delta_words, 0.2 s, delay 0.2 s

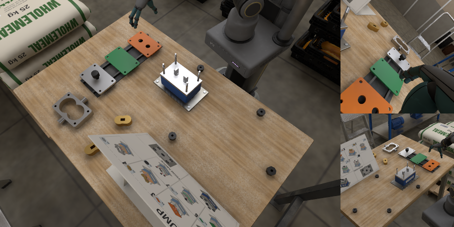R -115 614 726, -1 100 -1, -72 -1 -69, 81, tips 13 -17 100, 18 96 101, 3 97 100. Base. Camera 1603, -2 90 44, 100 2 0

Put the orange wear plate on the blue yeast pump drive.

R left 17 down 61 near 21 ccw 2t500499499i500501499m500501500
